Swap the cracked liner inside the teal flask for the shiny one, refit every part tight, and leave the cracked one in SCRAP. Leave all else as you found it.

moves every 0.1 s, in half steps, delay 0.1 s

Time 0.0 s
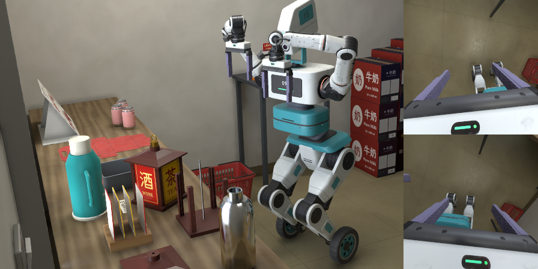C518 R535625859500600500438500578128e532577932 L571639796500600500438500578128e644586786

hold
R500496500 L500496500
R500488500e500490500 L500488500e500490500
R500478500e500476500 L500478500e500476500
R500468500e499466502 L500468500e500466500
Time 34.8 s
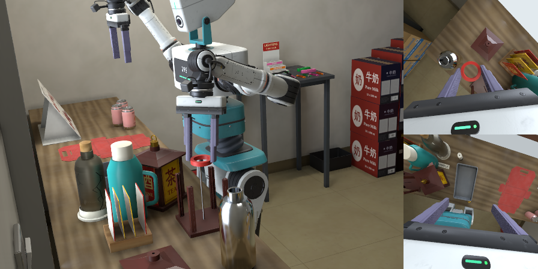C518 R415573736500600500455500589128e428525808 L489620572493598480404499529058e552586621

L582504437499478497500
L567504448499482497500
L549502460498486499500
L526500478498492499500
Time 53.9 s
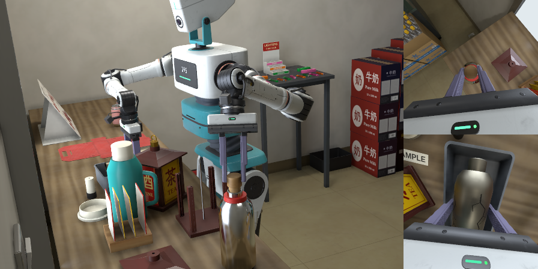C518 R418676721500600500458500591094e393604792 L508629554495591459401500511037e562600626

R499526497 L503542499e506518507
R499514497 L502546496e504518506
R501504498501500498513 L501548498
L503550497
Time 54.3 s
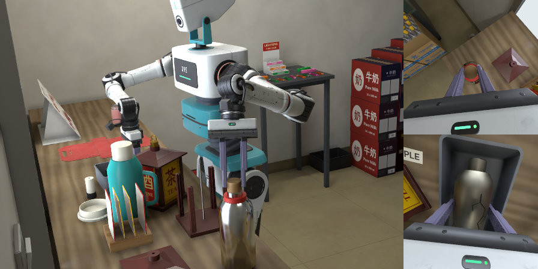C518 R417682721500600500458500591094e394607792 L508632555495590457401500511037e563602627

L503546497
hold
hold
hold
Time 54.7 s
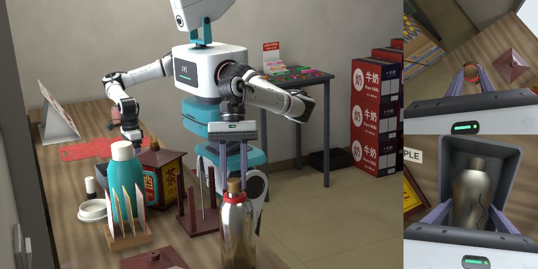C518 R418682722500600500458500591107e394607792 L508634555495590457401500511038e564603628

hold
hold
R499502491
R498502488
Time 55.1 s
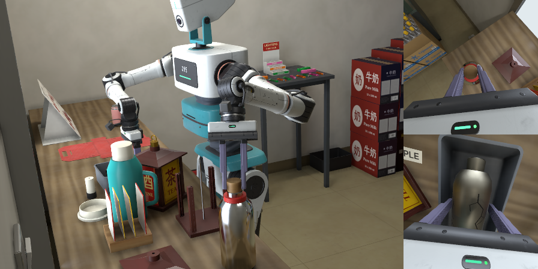C518 R418682722500600500458500591107e394607792 L508634555495590457401500511038e564603628

hold
hold
hold
R500476496 L501524498
R499446497 L501506498
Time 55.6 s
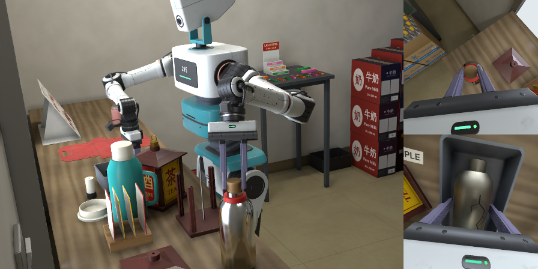C518 R418682721500600500458500591107e394607791 L508634555495590457401500511038e564603628

R496420498499500502500 L500482500506502500500
R493406501498500504500 L494452504503504499500
R481400509496500509500 L479416515500510500500
R469402518494498515500 L465402527499512502500
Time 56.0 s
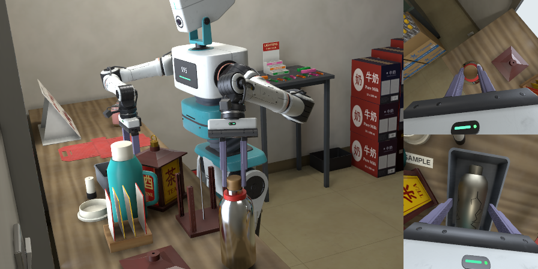C518 R417667720499600499459500591107e392600792 L507630555495592460401500513037e562600626

R455410525491498522500 L452408539497514501500
R445418529487500527500 L442420546498514499500
R438424531486500529500 L436424550500514500500
R434426534485498531500 L436424551499516502500
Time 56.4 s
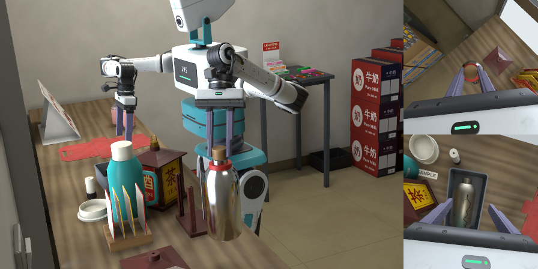C518 R408647725483598491458501591107e391588801 L498611562491591461403500523037e557591623

R434426534486498533500 L436426551497516501500
R436424534486498533500 L437426552498516499500
R437424532484498533500 L436426550500516500500e460434497
R434424534485500531500 L436426550499514502500
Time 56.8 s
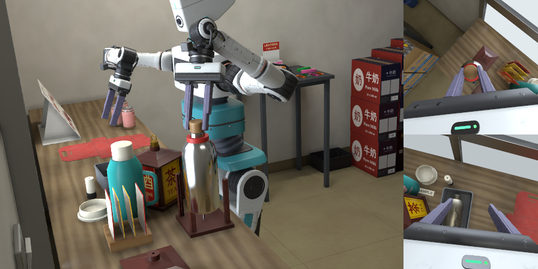C518 R394630732461590480456500590107e393581815 L484595574486591462406500534037e548580620

R436424534485500531500 L438424550499514502500
R440426531485500531500 L438426550500516500500
R450438527489500528500 L436426551500516500500
R464454520492500520500 L434428551497514501500
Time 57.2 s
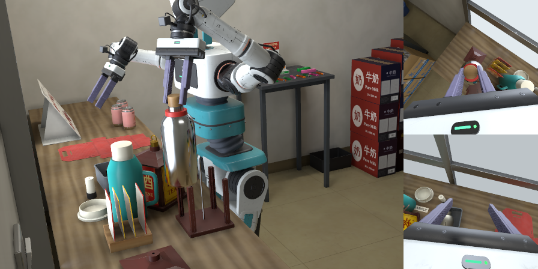C518 R380613739441575470456501590107e398579830 L470579584482592464410500544037e539565621

R480476511495500511500 L432436554497514501500e450442521
L429444557497516501500e449444524
Re503494503 L423458561499516502500e449452524
R500500500 L418472563500516500500
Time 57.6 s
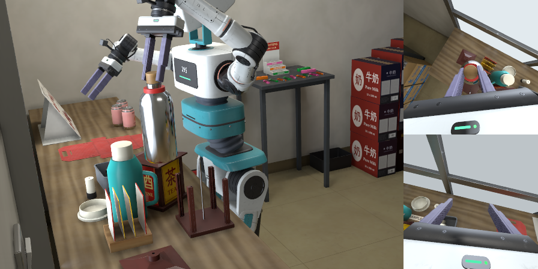C518 R375607742435568467455500589107e400579835 L455565596478591466416500554037e527552625

L417484565500516500500
L415494569499516502500
L415498569497516501500
L417498570498516499500e442476530
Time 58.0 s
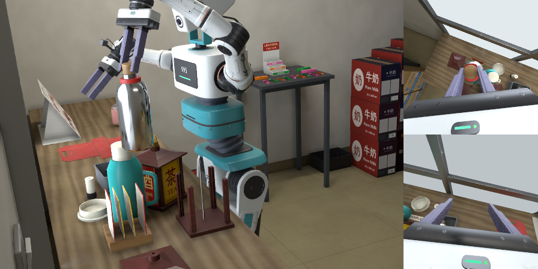C518 R375607742434568467456500590107e401578835 L437561611474591469423499564037e514546630

L415498569500514500500e440476536
L415498569499514502500e437482537
L416498567499516502500e434488540
L416498567499516502500e432488545
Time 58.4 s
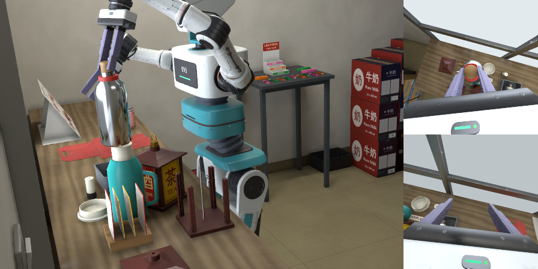C518 R375607742434568467456500590107e401578835 L418562626471591472431500572037e500541637

L417500570500516500500e432490550
R500500500 L418502568499516502500e434494551
L422524563499516502500e443508539
L432548554499518502500e456520517
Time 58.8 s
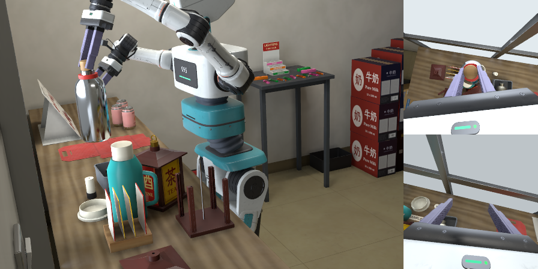C518 R375607742434568467456500590107e401578835 L400562640468591476440500580037e485540647

L458576535500518500500e483530482
L481594516500516500500e504536458
L496604505500516500500e515542448
L501606503500514500500e517544449
